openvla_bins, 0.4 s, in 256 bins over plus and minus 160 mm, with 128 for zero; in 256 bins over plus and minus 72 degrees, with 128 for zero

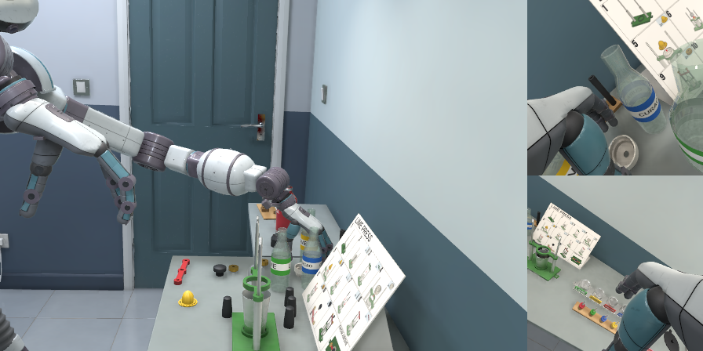R -281 49 798, -4 97 25, 100 3 7, 119, tips 21 -14 152, 30 130 154, 6 130 155. L 127 253 1630, -4 97 25, -98 -9 18, 76, tips 21 -10 153, 30 -106 155, 6 -106 155. Base. Camera 702, 4 -97 -25

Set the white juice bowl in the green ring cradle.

128 128 128 128 128 128 255 128 128 128 128 128 128 128 128 128 126 147 132 128 128 128 150 128 125 128 128 129 128 128 129 128 128 128 128
